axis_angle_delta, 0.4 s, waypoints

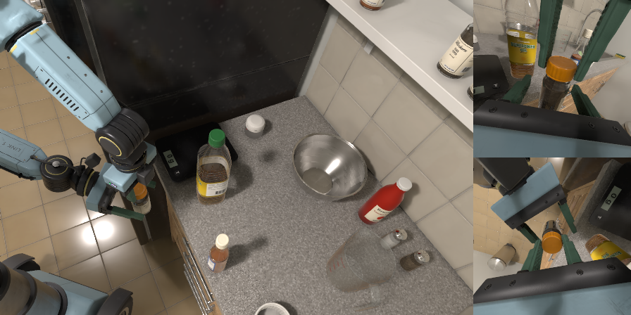R 280 -354 147, -1 0 -100, 98 -17 -1, 38. L 283 -364 92, 12 -97 -21, -99 -12 0, 80. Camera -10 -595 817, 57 6 -82, 28 -95 12

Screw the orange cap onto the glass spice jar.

right position: 0.0 0.0 0.0; gripper: 0.0
left position: 0.0 0.0 0.0; gripper: 2.3
